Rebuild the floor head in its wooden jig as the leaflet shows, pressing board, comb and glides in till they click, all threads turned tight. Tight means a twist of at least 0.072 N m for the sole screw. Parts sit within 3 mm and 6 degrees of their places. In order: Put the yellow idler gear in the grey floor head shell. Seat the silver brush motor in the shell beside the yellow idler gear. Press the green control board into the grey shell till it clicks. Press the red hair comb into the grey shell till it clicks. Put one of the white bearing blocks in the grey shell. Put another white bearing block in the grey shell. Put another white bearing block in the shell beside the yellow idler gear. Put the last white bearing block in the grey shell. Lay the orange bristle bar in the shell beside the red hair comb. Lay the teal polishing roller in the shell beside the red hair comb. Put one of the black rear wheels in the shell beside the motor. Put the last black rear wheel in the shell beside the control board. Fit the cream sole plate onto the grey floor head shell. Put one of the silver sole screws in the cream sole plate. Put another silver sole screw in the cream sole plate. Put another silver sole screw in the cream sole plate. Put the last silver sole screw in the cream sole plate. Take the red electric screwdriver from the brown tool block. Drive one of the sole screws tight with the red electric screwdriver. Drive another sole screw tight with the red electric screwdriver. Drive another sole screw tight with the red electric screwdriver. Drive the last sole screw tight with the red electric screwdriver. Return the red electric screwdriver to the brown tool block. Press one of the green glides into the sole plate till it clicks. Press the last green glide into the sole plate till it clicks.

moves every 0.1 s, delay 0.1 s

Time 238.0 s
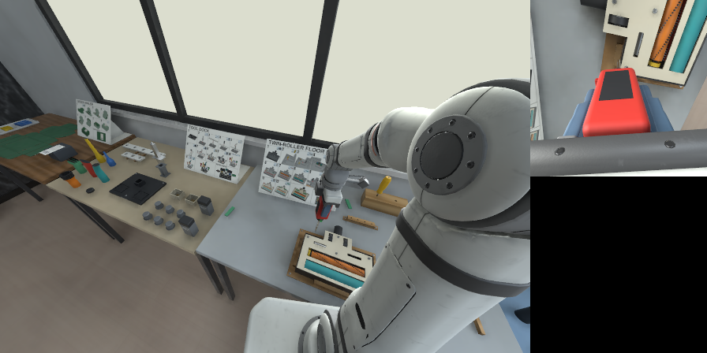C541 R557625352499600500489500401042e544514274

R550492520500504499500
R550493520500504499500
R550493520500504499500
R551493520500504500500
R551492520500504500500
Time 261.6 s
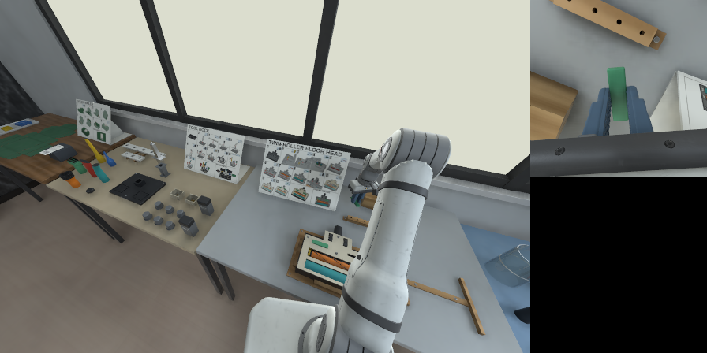C541 R613663389500600498401499485017e578549326

R497497460497481501500
R494497460497481501500
R491498460497482501500
R489498460498482501500
R486497460498482502500
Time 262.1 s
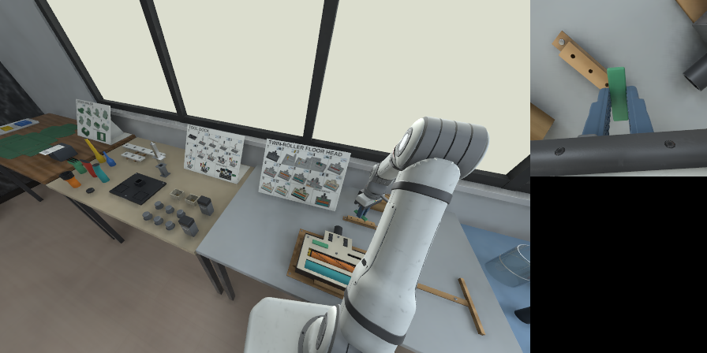C541 R610662368499600494412496453017e576539316

R483497461498482502500
R481497461497481502500
R480497461497481502500
R479497461498482502500
R479497461498482503500
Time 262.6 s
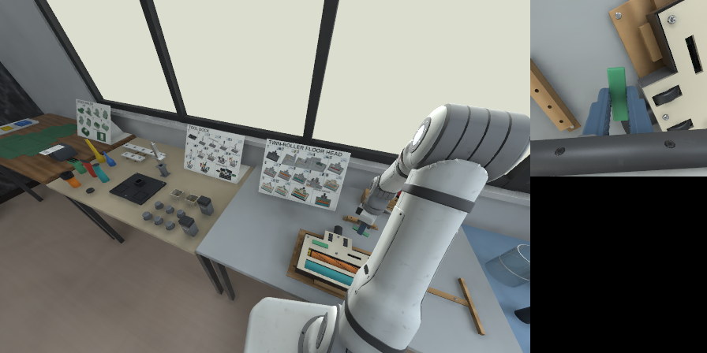C541 R600661347499599490434492426017e571529305

R479498461498482503500
R481501465498484502500
R483504470498486502500
R488508479498490502500
R494511488499495501500
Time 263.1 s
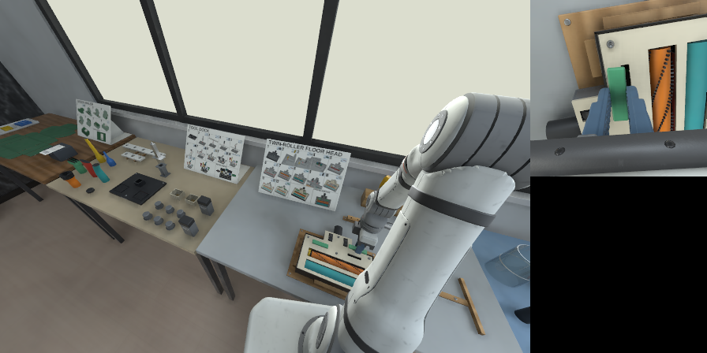C541 R590661329498599487459487410017e565523296

R498509495
R499504499
R499500500500500500500
hold
hold
R501504499500499500500
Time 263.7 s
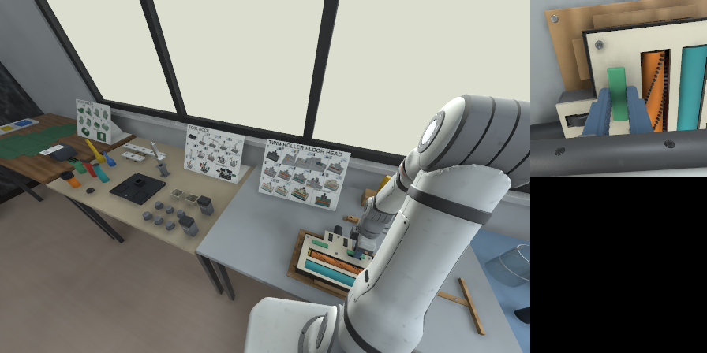C541 R589664327498599486461486409017e566524297

R502508498
R502508498
R501505500
hold
R499502501
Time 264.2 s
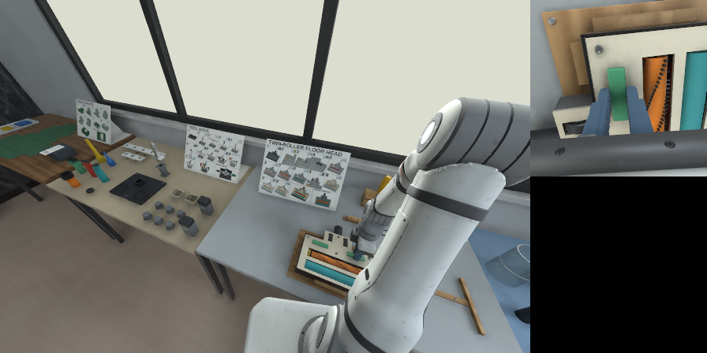C541 R589667326498599486462486409017e568525299

R499502502
R498502503
R499502503501500500500
R500502502503500500500
R500503501506500499500
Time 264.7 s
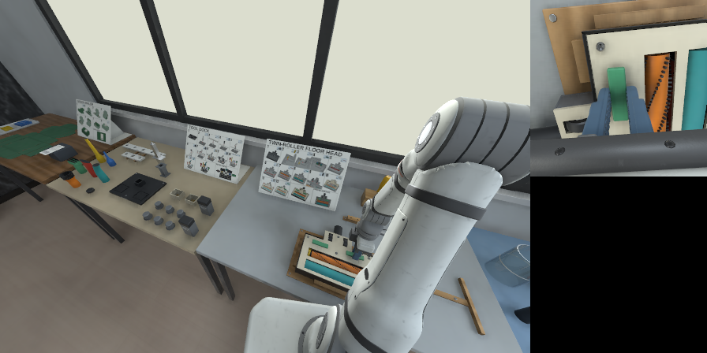C541 R589667327498599486462487408017e567526300

R500503500507500499500
R500503499506500499500
R500503499506500499500
R500502499504500500500
R500502498502500500500
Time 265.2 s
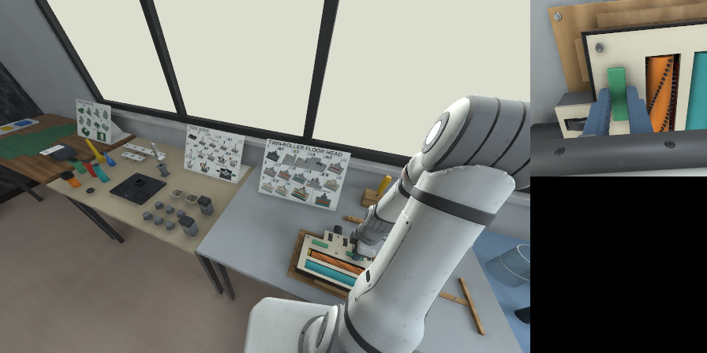C541 R589668327500600498462498407017e567524296

hold
hold
hold
R500505499
R500507499
R500509499
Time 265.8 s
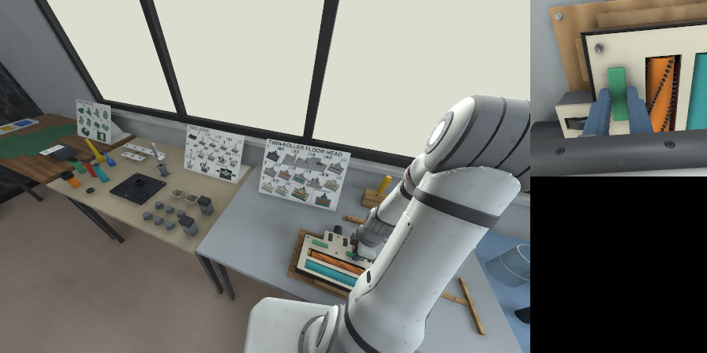C541 R589668327500600500462500407017e567524296

R500511499
hold
hold
R500507499
R500503499
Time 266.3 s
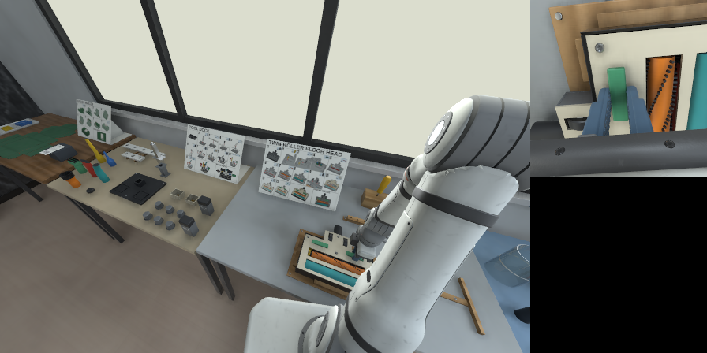C541 R589668327500600501462501407017e568524296

R500500499
R500498499
hold
hold
hold
hold
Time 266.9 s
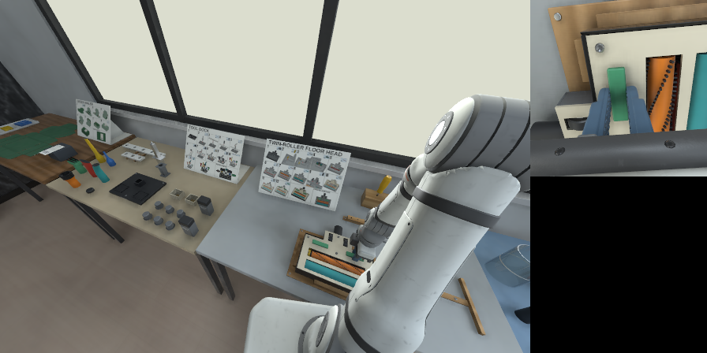C541 R589668327500600500462500407017e567524296

R500498500500500500510
R500498500500500500507
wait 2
R500495499
R501485498
R502474494
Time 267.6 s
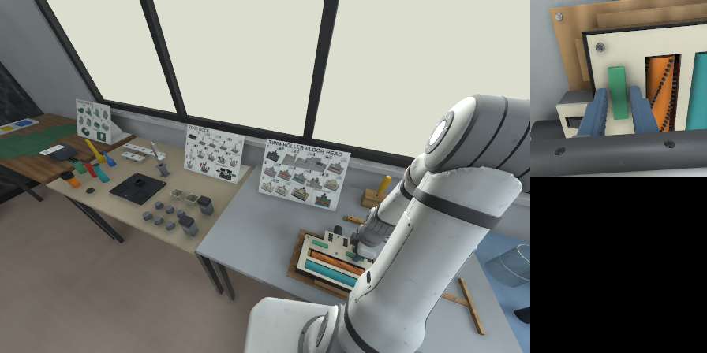C541 R589667327500600500462500407024e566523294

R505465489
R507463483
R510465477
R511470475
R511475477
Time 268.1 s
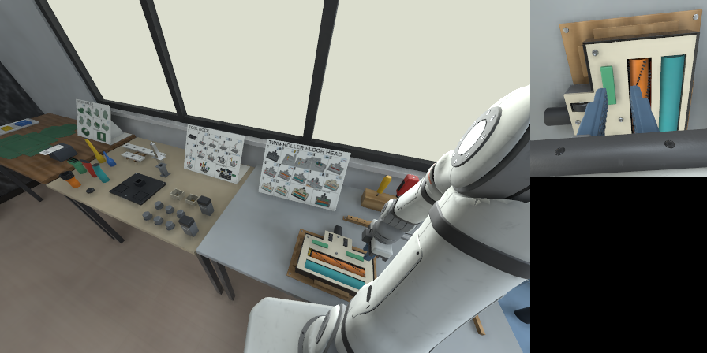C541 R592650320500600501462501407024e557516276

R509482481
R506487486
R503492492
R501497497499500500500
hold
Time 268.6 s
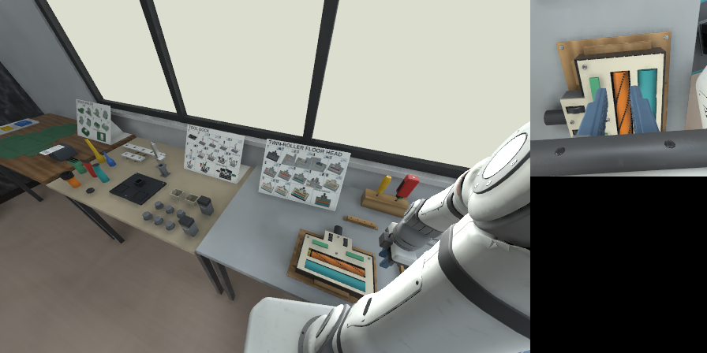C541 R596640311500600501462501407024e550514265

hold
hold
hold
hold
hold
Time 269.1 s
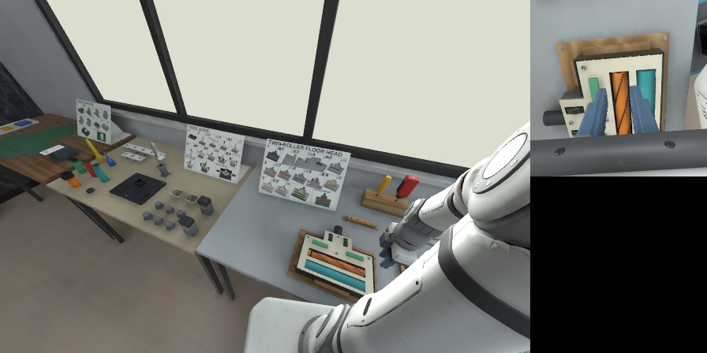C541 R596640310500600500462500407024e550514266

hold
hold
hold
hold
hold
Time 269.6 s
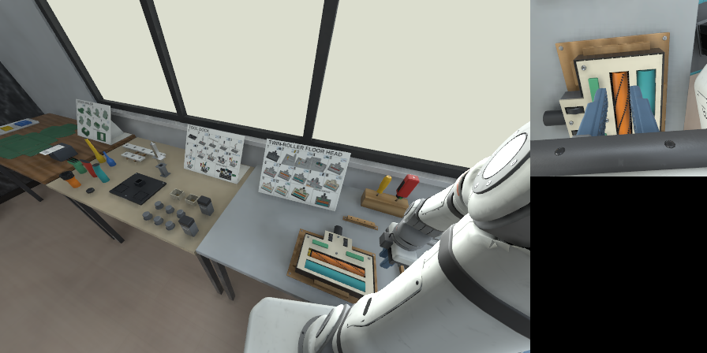C541 R596640310500600500462500407024e550514266

done
